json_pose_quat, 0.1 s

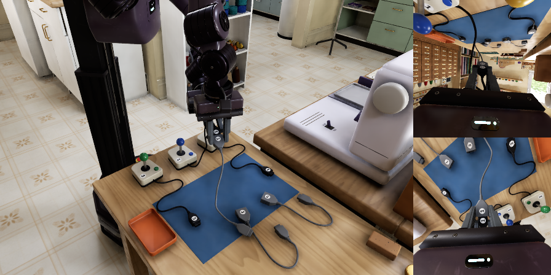R 393 -444 134, 3 -1 -100, -95 -32 -3, 29. L 382 -413 140, 31 -88 -36, 95 32 2, 21. Camera 423 -1068 604, -8 80 -60, 99 10 1
{"right": {"position": [0.393, -0.444, 0.134], "rotation": [0.006, -0.813, 0.581, -0.015], "gripper": 0.029}, "left": {"position": [0.382, -0.413, 0.140], "rotation": [0.466, 0.485, 0.667, -0.322], "gripper": 0.021}}

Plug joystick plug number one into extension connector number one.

{"right": {"position": [0.392, -0.443, 0.135], "rotation": [0.010, -0.813, 0.582, -0.011], "gripper": 0.000}, "left": {"position": [0.382, -0.416, 0.140], "rotation": [0.467, 0.483, 0.666, -0.323], "gripper": 0.000}}
